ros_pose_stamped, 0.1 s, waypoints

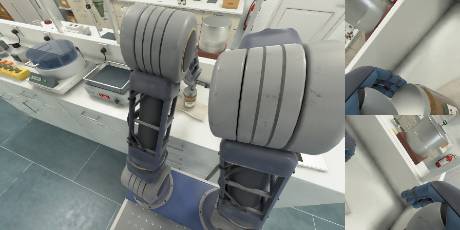R 662 -45 247, 0 0 -100, 98 17 0, 81, tips 13 -11 103, 18 87 105, 3 89 106, -10 90 102. L 684 117 133, 0 0 -100, -100 -9 0, 61, tips 13 -5 105, 19 -76 106, 3 -80 105, -10 -79 102. Camera 132 26 636, 57 21 -80, 35 -94 0
right_pose: {position: {x: 0.6618, y: -0.0450, z: 0.2468}, orientation: {x: -0.642, y: -0.766, z: 0.000, w: 0.002}}
right_gripper: {position: 0.0806}
right_thumb: {thumb_x: 0.0127, thumb_y: -0.0107, thumb_z: 0.1032}
right_index: {index_x: 0.0181, index_y: 0.0871, index_z: 0.1049}
right_middle: {middle_x: 0.0029, middle_y: 0.0892, middle_z: 0.1056}
right_ring: {ring_x: -0.0105, ring_y: 0.0898, ring_z: 0.1019}
left_pose: {position: {x: 0.6838, y: 0.1171, z: 0.1334}, orientation: {x: 0.737, y: -0.675, z: 0.000, w: 0.002}}
left_gripper: {position: 0.0612}
left_thumb: {thumb_x: 0.0130, thumb_y: -0.0046, thumb_z: 0.1047}
left_index: {index_x: 0.0186, index_y: -0.0764, index_z: 0.1058}
left_middle: {middle_x: 0.0030, middle_y: -0.0804, middle_z: 0.1050}
left_ring: {ring_x: -0.0102, ring_y: -0.0788, ring_z: 0.1020}

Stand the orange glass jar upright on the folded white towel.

right_pose: {position: {x: 0.6616, y: -0.0448, z: 0.2469}, orientation: {x: -0.645, y: -0.764, z: -0.001, w: 0.002}}
right_thumb: {thumb_x: 0.0127, thumb_y: -0.0110, thumb_z: 0.1033}
right_index: {index_x: 0.0181, index_y: 0.0892, index_z: 0.1047}
right_middle: {middle_x: 0.0029, middle_y: 0.0894, middle_z: 0.1056}
right_ring: {ring_x: -0.0102, ring_y: 0.0895, ring_z: 0.1025}
left_pose: {position: {x: 0.6842, y: 0.1168, z: 0.1292}, orientation: {x: 0.736, y: -0.677, z: 0.000, w: 0.003}}
left_gripper: {position: 0.0474}
left_thumb: {thumb_x: 0.0125, thumb_y: -0.0376, thumb_z: 0.0987}
left_index: {index_x: 0.0167, index_y: -0.0623, index_z: 0.1059}
left_middle: {middle_x: 0.0038, middle_y: -0.0686, middle_z: 0.1041}
left_ring: {ring_x: -0.0085, ring_y: -0.0715, ring_z: 0.1021}
